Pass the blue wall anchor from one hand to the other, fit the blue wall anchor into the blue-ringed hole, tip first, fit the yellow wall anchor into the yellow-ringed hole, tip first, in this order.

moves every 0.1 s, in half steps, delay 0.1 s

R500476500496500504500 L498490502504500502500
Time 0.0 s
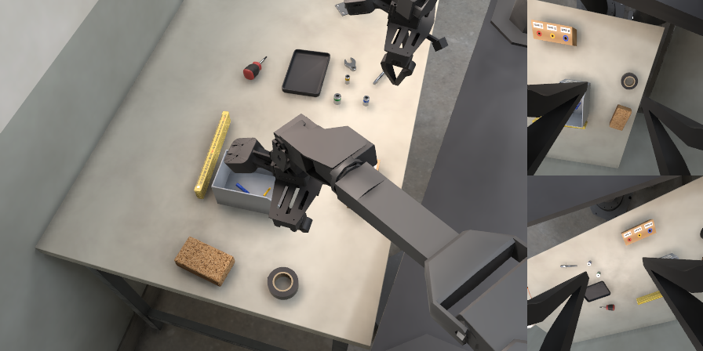C557 R549661408501600501457501410066 L503674342501600499457499410066

L494492510504502502500
L486498522504504504494
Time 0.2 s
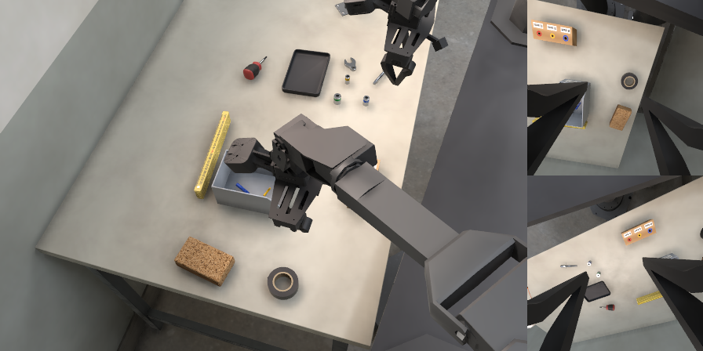C557 R549661408501600501457501410066 L503674342501600499457499410066

L471508543502508504500
R500478500 L454522571500512506495
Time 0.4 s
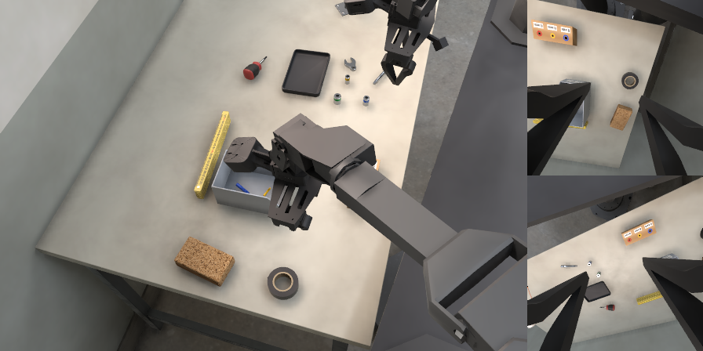C557 R549661408501600501457501410066 L501674344500600499456499410060

L442536591498516504500
L434548605496520504494
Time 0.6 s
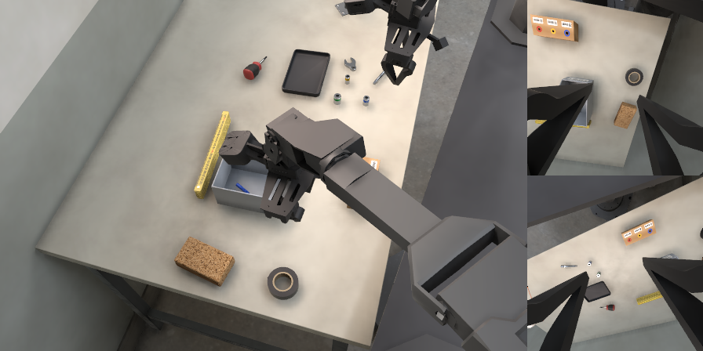C557 R550661408501600501457501410066 L499676348500600498454498411055

L428554610496522504500
L423556616496522506495
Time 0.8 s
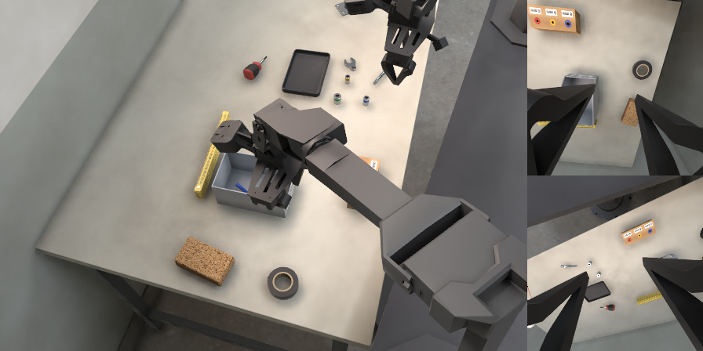C557 R550661408501600501457501410066 L494680355499600497449497414049

L423556618496522506500
L423556618496522504494
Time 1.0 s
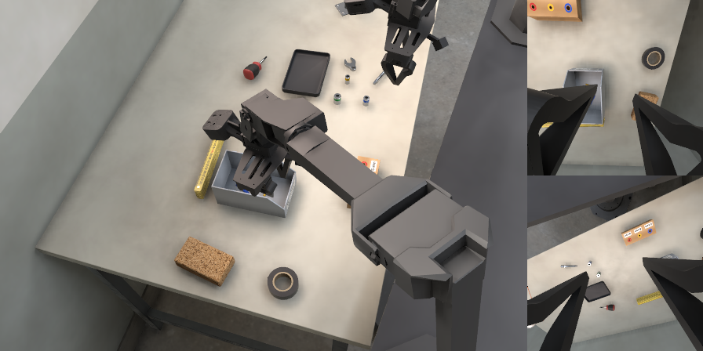C557 R550661408501600501457501410066 L486687366497600495443494418044

L425556616496522504500
L425554616496522504500
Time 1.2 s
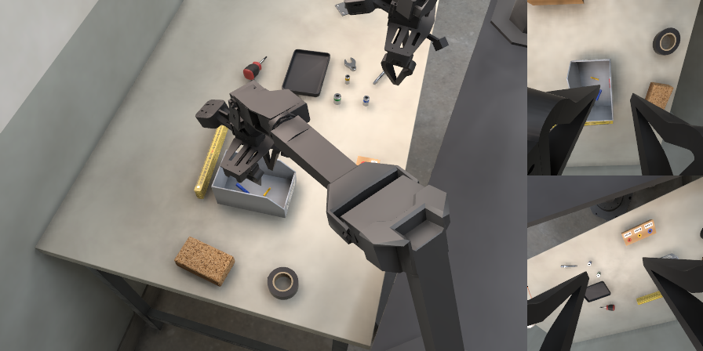C557 R549661408501600501457501410066 L482690373497600494439493421038

L434560605496520504500
L446570585496516502500
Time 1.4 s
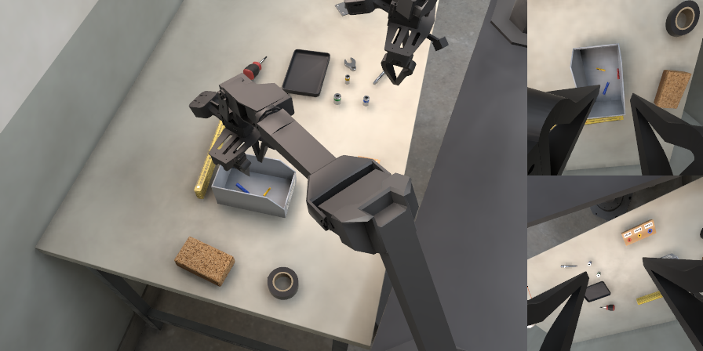C557 R549661408501600501457501410066 L476695382496600492435492425038

L465572557
L481562534500506502497
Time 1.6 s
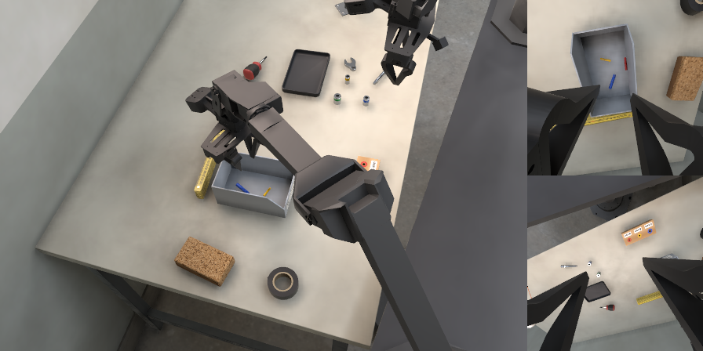C557 R549661408501600501457501410066 L472702388496599491432490428038

L492540518502502502497
hold
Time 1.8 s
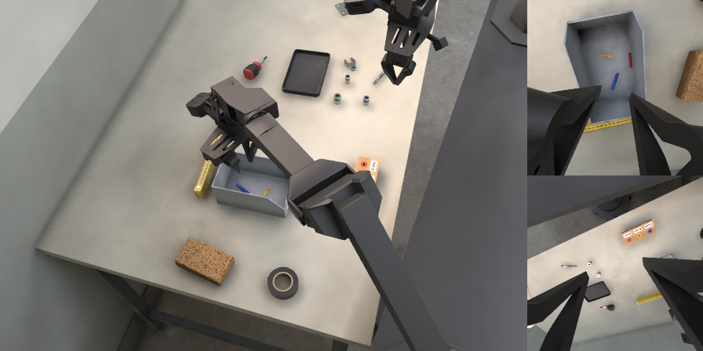C557 R549661408501600501457501410066 L471708390496599489431490428035

L496498510504502504500
hold
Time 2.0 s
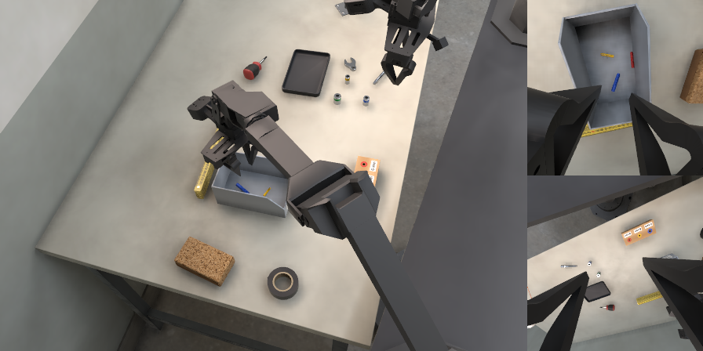C557 R549661408501600501457501410066 L471710390496599490431490428035

hold
hold
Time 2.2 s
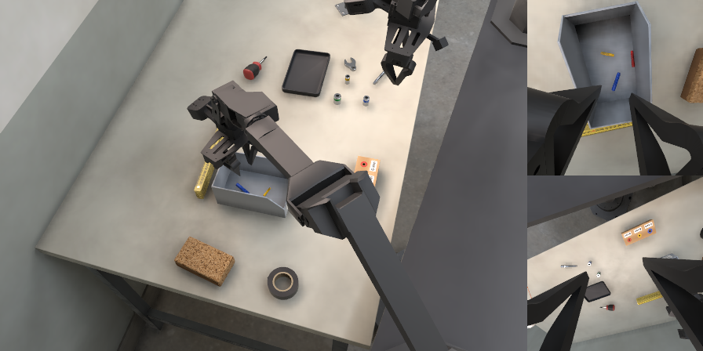C557 R549661408501600501457501410066 L471710390495599490431489429035

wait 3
L496500506502504502483
L494516506500506504500
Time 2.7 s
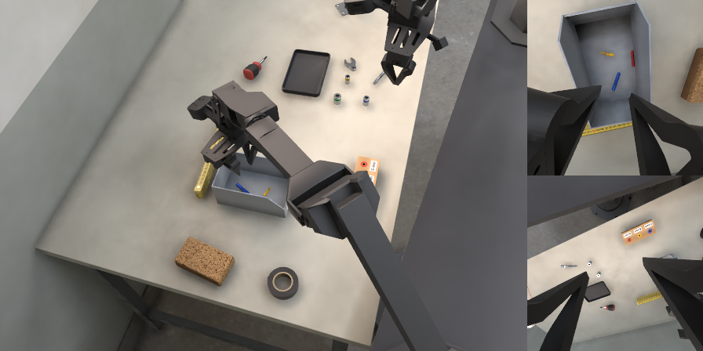C557 R549661408501600501457501410066 L471710390495599490431489429035

L490542506498508506500
L488560504496508508500
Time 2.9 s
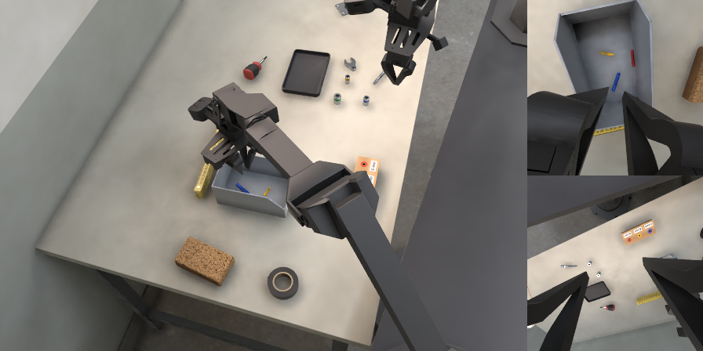C557 R549661408501600501457501410066 L470713390494599489429488430018

L488568502
L488564500
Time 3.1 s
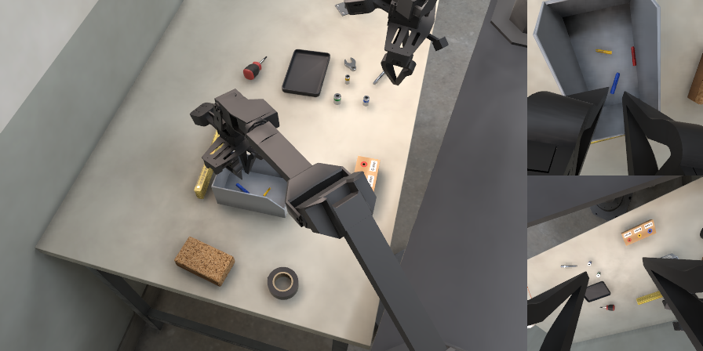C557 R549661408501600501457501410066 L469718390493599488429486431018

L490550498
L492534498
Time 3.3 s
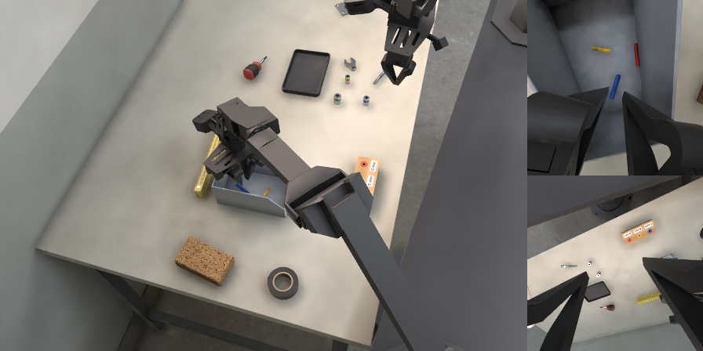C557 R549661408501600501457501410066 L469724390492599487428485432018

L494516498
L494504500
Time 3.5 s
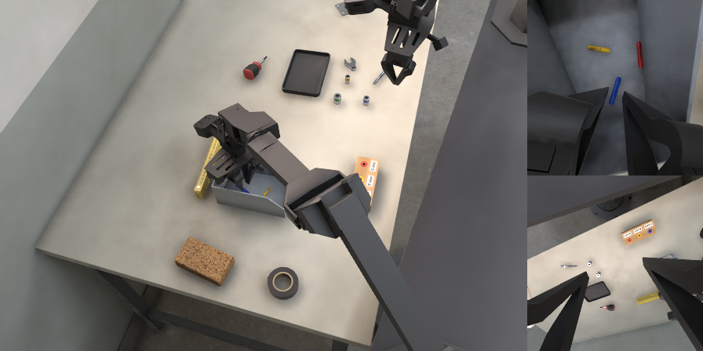C557 R549661408501600501457501410066 L469726390492599487428485432018

hold
hold
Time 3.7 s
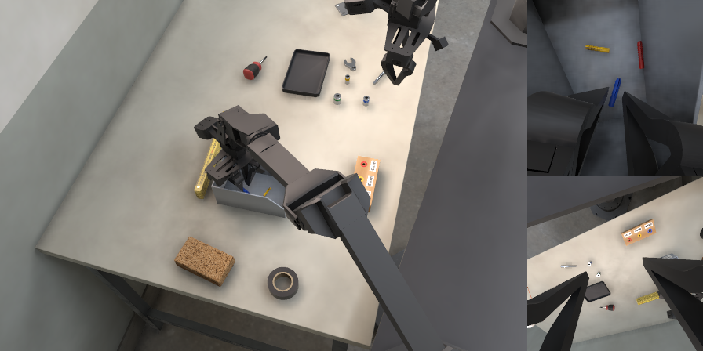C557 R549661408501600501457501410066 L469727389492599487428485432018

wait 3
L494502500
L494510498
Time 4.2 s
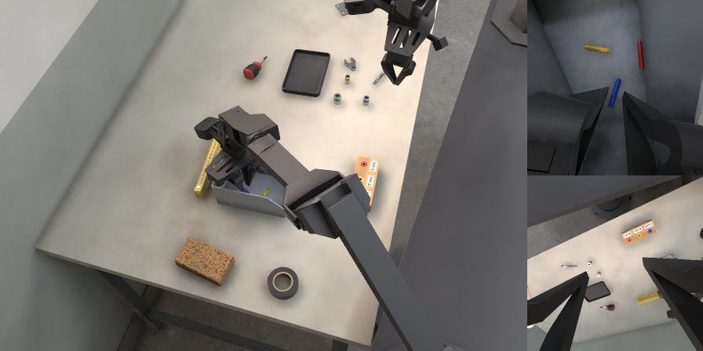C557 R549661408501600501457501410066 L469728389492599487428485432018

L494514498
L494512498
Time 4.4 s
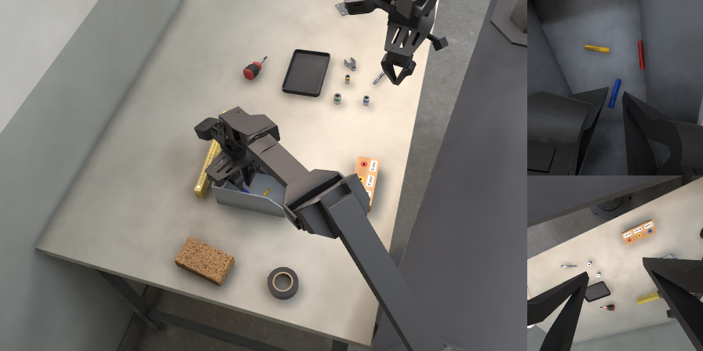C557 R549661408501600501457501410066 L468729389492599487428485432018

L494506500
hold
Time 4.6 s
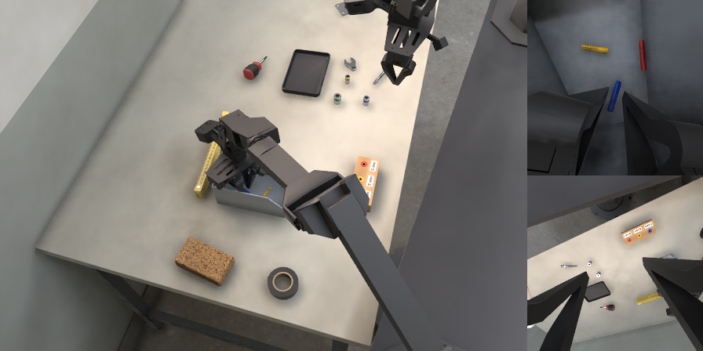C557 R549661408501600501457501410066 L468730389492599487428485432018

hold
L496494502502500502482
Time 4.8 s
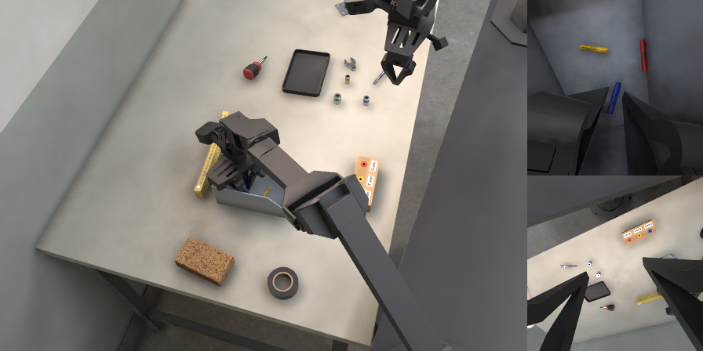C557 R549661408501600501457501410066 L468731389492599487428485432018

hold
hold
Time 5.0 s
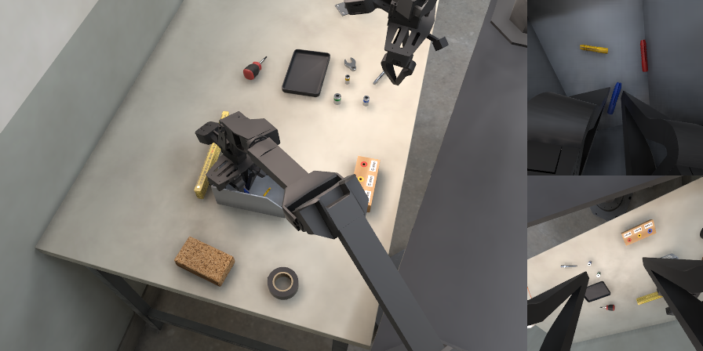C557 R549661408501600501457501410066 L468731389492599487428485432007

hold
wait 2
R496462508490492508500 L492450514506500504500
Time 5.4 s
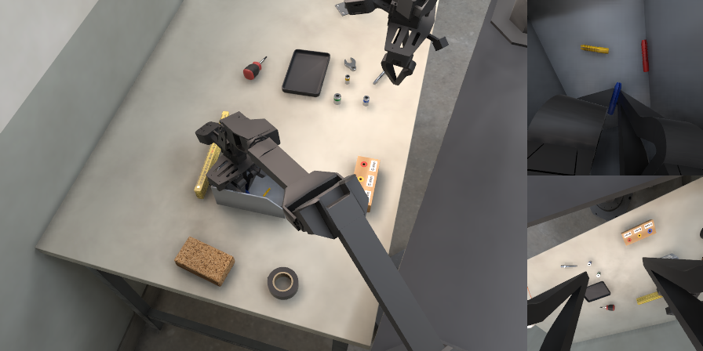C557 R549661408501600501457501410066 L468731389492599487428485432006

R488446514482480512493 L491408524510502508500
R469440525470462513500 L493366530512502508500
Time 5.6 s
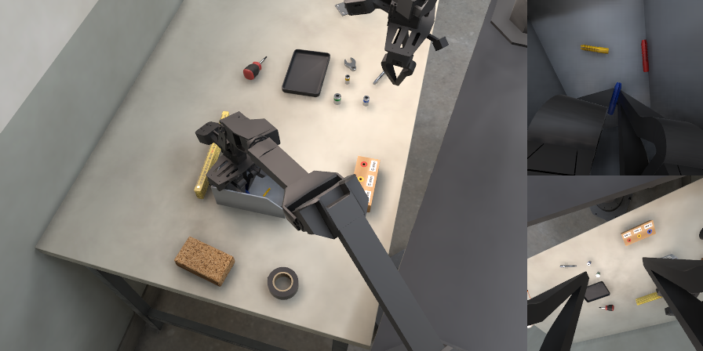C557 R549661408502600500459501409064 L468731389492599487428485432006

R453430537458444517493 L495326536
R437432547449430525500 L499294540
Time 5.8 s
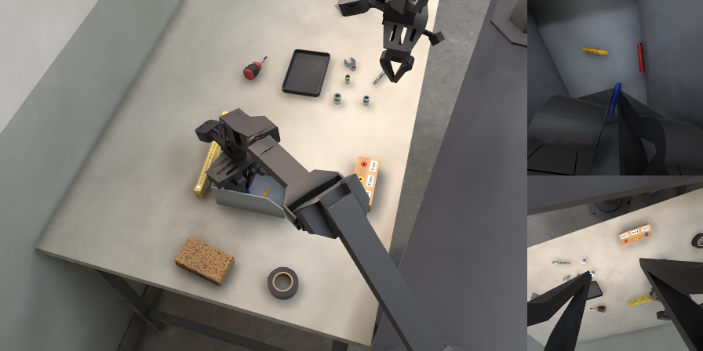C557 R547660409501600493470494405052 L469727389492599486428485433006

R425434554443424533493 L507288540516506504500
R417434558441424545500 L521306542526528493500
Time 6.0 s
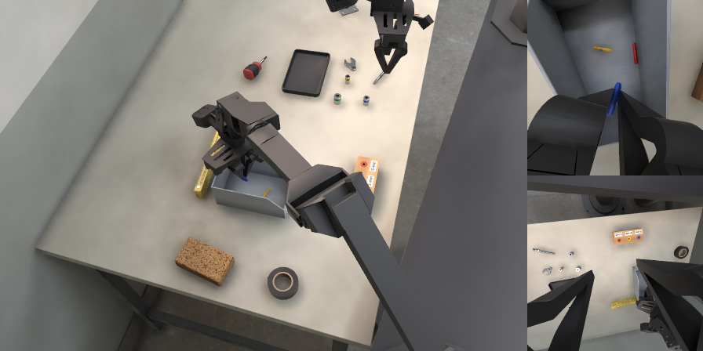C557 R542659412500598481491481402045 L469716391491599487428485433006

R413432560439428555493 L535330545541554477500
R409430562443434567500 L549348551557574469500
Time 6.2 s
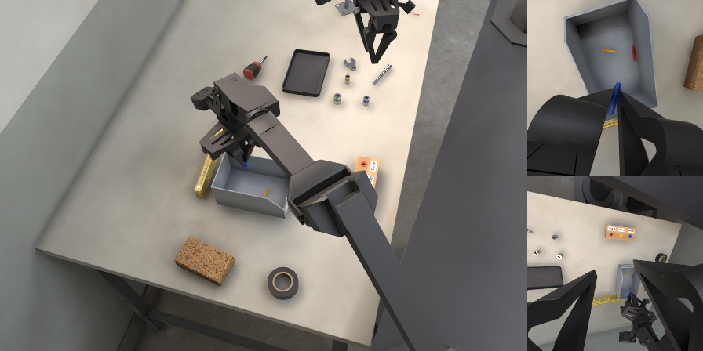C557 R535658416498594466515466407038 L471706393495599491422490438006

R407428564446442577492 L557354555569582467500
R405426566452452589500 L565358557579582472500
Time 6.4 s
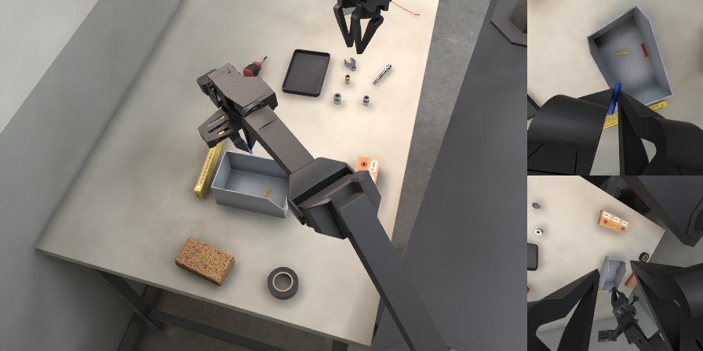C557 R527656420492587451538457418030 L476699397505600503411506456006

R403432564458462595496 L573358560586578478500
R405462546468476585500 L577354562596572486500
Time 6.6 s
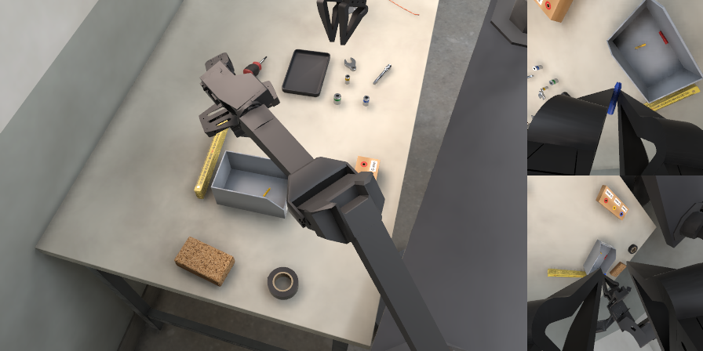C557 R519655425483577438559458431026 L481693401518596519404522480006

R412494522481488568500 L581350564602564494500
R430510489487496544500 L583348562604552502500
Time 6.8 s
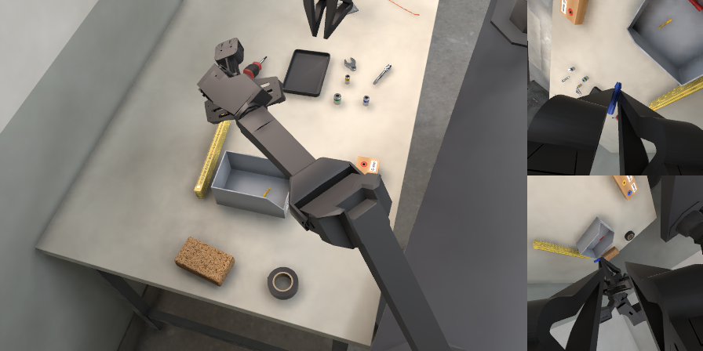C557 R512654429471566431573468439026 L487686406530589536405529506006

R449524465494500522500 L581352560600540508500
R467524459 L567368547584526512500
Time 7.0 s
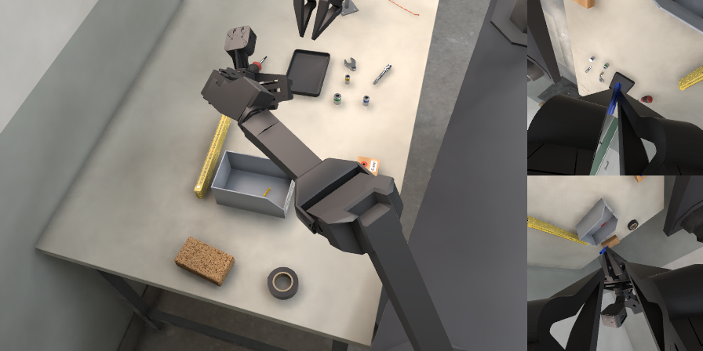C557 R506656428464561429576475440026 L494679411537577553408526528006

R481506462 L551388535564514511500
L534410521542506509500
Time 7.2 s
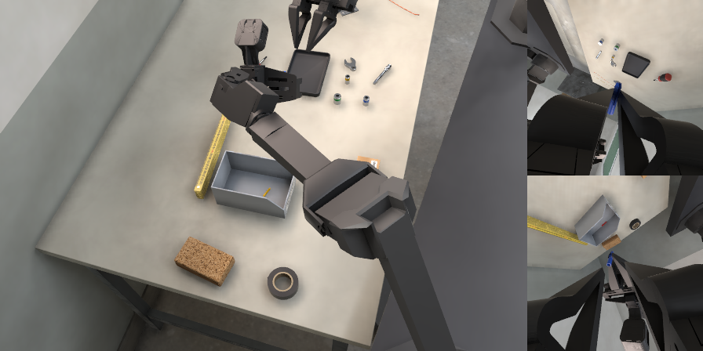C557 R504659425464561429576475440026 L498673414540565564410516540006

R492484486
hold
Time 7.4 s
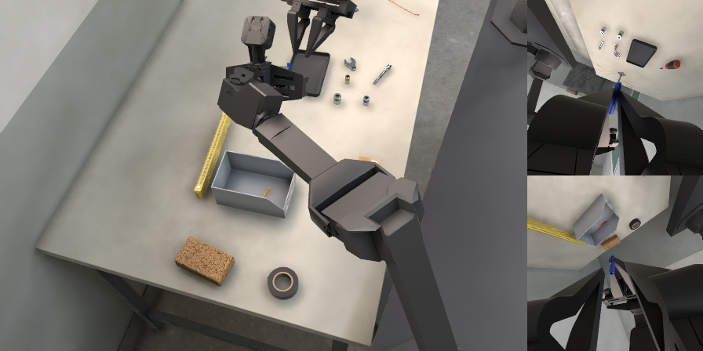C557 R503661424464560429576475440026 L501670416540560569410512542006

hold
hold
